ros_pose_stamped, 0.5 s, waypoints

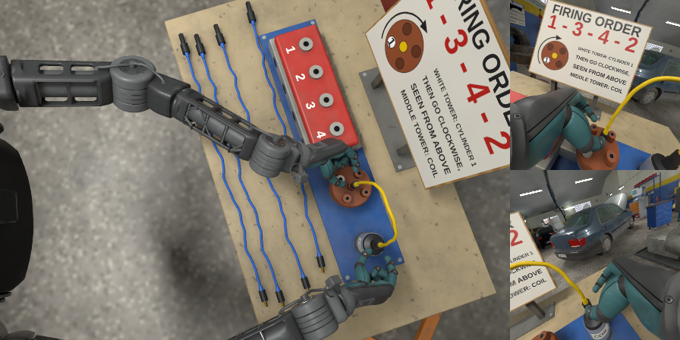R 842 -204 1021, 40 67 -63, 87 -50 3, 16, tips 15 25 124, 15 69 126, 6 44 74, -10 41 66. L 811 -10 1001, 50 -57 -66, -77 -64 -3, 19, tips 15 -23 124, 15 -70 126, 7 -43 74, -10 -40 66. Base. Camera 572 -111 1956, 2 15 -99, 99 -13 0
right_pose: {position: {x: 0.8418, y: -0.2041, z: 1.0211}, orientation: {x: -0.778, y: -0.456, z: -0.380, w: 0.205}}
right_gripper: {position: 0.0161}
right_thumb: {thumb_x: 0.0152, thumb_y: 0.0251, thumb_z: 0.1240}
right_index: {index_x: 0.0154, index_y: 0.0685, index_z: 0.1255}
right_middle: {middle_x: 0.0063, middle_y: 0.0439, middle_z: 0.0740}
right_ring: {ring_x: -0.0102, ring_y: 0.0406, ring_z: 0.0660}
left_pose: {position: {x: 0.8113, y: -0.0101, z: 1.0009}, orientation: {x: 0.821, y: -0.392, z: 0.382, w: 0.163}}
left_gripper: {position: 0.0191}
left_thumb: {thumb_x: 0.0152, thumb_y: -0.0229, thumb_z: 0.1244}
left_index: {index_x: 0.0150, index_y: -0.0704, index_z: 0.1258}
left_middle: {middle_x: 0.0067, middle_y: -0.0434, middle_z: 0.0737}
left_ring: {ring_x: -0.0099, ring_y: -0.0402, ring_z: 0.0660}
base: {forward: 0.0000, left: 0.0000, turn_left: 0.000}

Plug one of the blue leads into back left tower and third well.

right_pose: {position: {x: 0.8381, y: -0.2103, z: 1.0294}, orientation: {x: -0.778, y: -0.457, z: -0.380, w: 0.206}}
right_gripper: {position: 0.0158}
right_thumb: {thumb_x: 0.0151, thumb_y: 0.0243, thumb_z: 0.1238}
right_index: {index_x: 0.0153, index_y: 0.0682, index_z: 0.1255}
right_middle: {middle_x: 0.0062, middle_y: 0.0439, middle_z: 0.0740}
right_ring: {ring_x: -0.0102, ring_y: 0.0403, ring_z: 0.0655}
left_pose: {position: {x: 0.8069, y: -0.0045, z: 1.0093}, orientation: {x: 0.821, y: -0.392, z: 0.381, w: 0.164}}
left_gripper: {position: 0.0184}
left_thumb: {thumb_x: 0.0154, thumb_y: -0.0227, thumb_z: 0.1244}
left_index: {index_x: 0.0149, index_y: -0.0701, index_z: 0.1258}
left_middle: {middle_x: 0.0066, middle_y: -0.0435, middle_z: 0.0739}
left_ring: {ring_x: -0.0099, ring_y: -0.0404, ring_z: 0.0659}
base: {forward: 0.0002, left: 0.0000, turn_left: 0.000}
